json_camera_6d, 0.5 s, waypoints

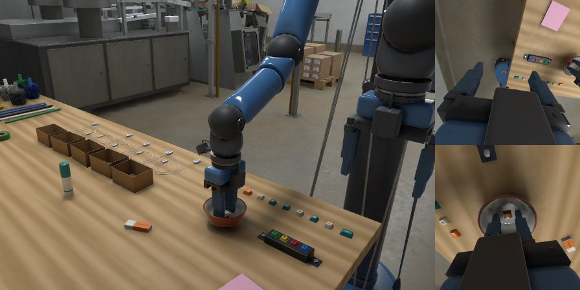R 17 156 848, -1 92 39, -65 29 -70, 31. L 250 47 539, -1 92 39, -76 -26 59, 94. Camera 507, 1 -92 -39
{"right": {"position": [0.017, 0.156, 0.848], "rotation": [0.763, 0.259, -0.593, -0.647, 0.293, -0.704], "gripper": 0.031}, "left": {"position": [0.250, 0.047, 0.539], "rotation": [-0.646, 0.294, -0.705, -0.763, -0.260, 0.591], "gripper": 0.094}}

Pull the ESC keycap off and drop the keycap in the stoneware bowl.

{"right": {"position": [0.018, 0.145, 0.842], "rotation": [0.762, 0.259, -0.593, -0.647, 0.293, -0.704], "gripper": 0.028}, "left": {"position": [0.251, 0.047, 0.539], "rotation": [-0.646, 0.293, -0.705, -0.763, -0.260, 0.591], "gripper": 0.094}}
